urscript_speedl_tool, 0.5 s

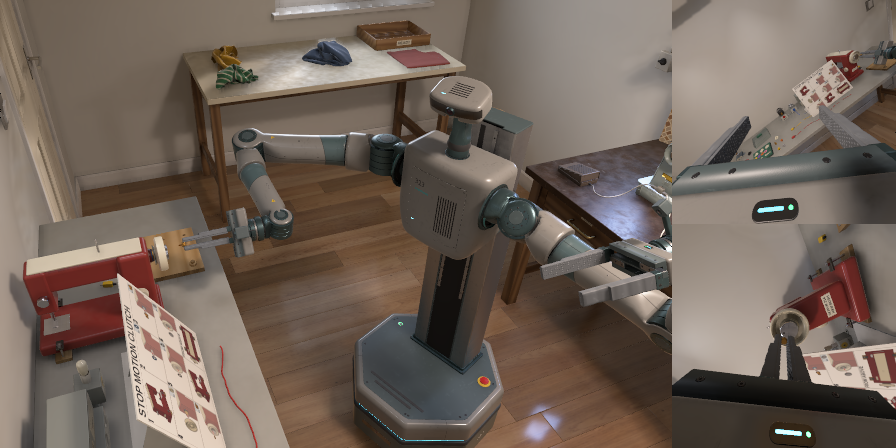R -368 931 1169, -92 0 -38, 22 81 -54, 11. L 413 636 712, -96 22 -18, -8 40 91, 128. Base. Camera 1149, 2 59 81, 100 -3 0

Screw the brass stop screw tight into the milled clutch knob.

speedl(in_tool([0.000, 0.001, 0.002, 0.00, 0.01, -0.53]), a=5) # right
rq_move(255) # right
speedl(in_tool([0.000, 0.000, 0.000, 0.00, 0.00, 0.00]), a=5) # left
rq_move(0) # left
set_base([0.000, 0.000, 0.000])
